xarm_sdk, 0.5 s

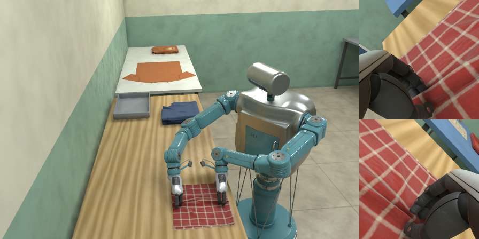R 681 -103 16, 1 2 -100, 65 76 2, 15, tips 16 31 123, 21 59 124, 4 64 125. L 533 26 14, 1 0 -100, -65 -76 -1, 14, tips 16 -33 122, 21 -60 124, 4 -64 124. Base. Camera 1413 667 1018, -62 -63 -46, -71 71 -2
right.set_servo_cartesian([681.0, -103.0, 16.1, 178.8, -0.3, 139.8])
right.set_gripper_position(136)
right.move_thumb(15.8, 31.4, 123.4)
right.move_index(21.0, 59.4, 124.4)
right.move_middle(4.1, 64.2, 124.6)
left.set_servo_cartesian([532.5, 26.1, 14.1, -179.4, -0.3, -40.2])
left.set_gripper_position(125)
left.move_thumb(15.8, -32.8, 122.2)
left.move_index(21.2, -60.2, 123.7)
left.move_middle(4.3, -63.5, 123.9)
base.move(0.0, 0.0, 0.0)

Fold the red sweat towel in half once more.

right.set_servo_cartesian([681.2, -103.8, 14.6, 178.9, -0.3, 139.8])
right.set_gripper_position(148)
right.move_thumb(14.8, 29.4, 124.4)
right.move_index(21.0, 59.4, 125.4)
right.move_middle(4.1, 62.6, 125.2)
left.set_servo_cartesian([531.9, 26.0, 11.7, -179.4, -0.1, -40.3])
left.set_gripper_position(158)
left.move_thumb(15.2, -29.8, 124.3)
left.move_index(21.2, -60.4, 124.7)
left.move_middle(4.3, -61.0, 125.1)
base.move(0.0, 0.2, 0.0)
